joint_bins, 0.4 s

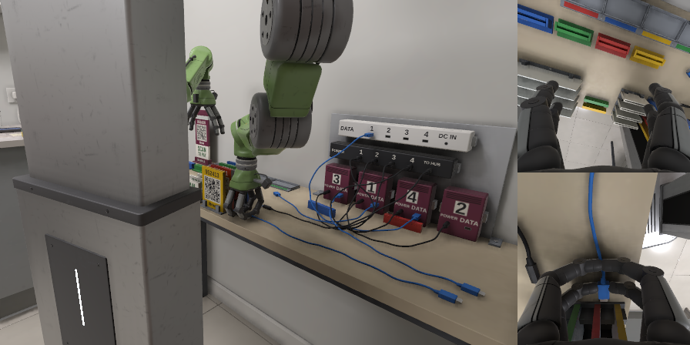R joints -40 -24 47 63 149 102 21, 333 22 1, 0 2 -100, -98 22 1, 0, tips 19 -6 129, 18 3 129, -18 13 130, -18 -15 130. L joints 17 43 -21 98 75 -165 149, 559 342 208, 2 1 -100, 1 -100 -1, 126, tips 18 74 147, 18 -74 147, -18 -74 147, -18 74 147. Torso joints 800. Base. Camera -404 -408 367, 85 45 -26, 47 -88 2

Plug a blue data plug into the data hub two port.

153 101 164 155 102 180 124 0 128 128 128 128 128 128 128 128 128 128 128 128 128 128 128 128 128 128 128 255 128 128 128 128 128 128 128 128 128 128 128 128 128 128 128 128
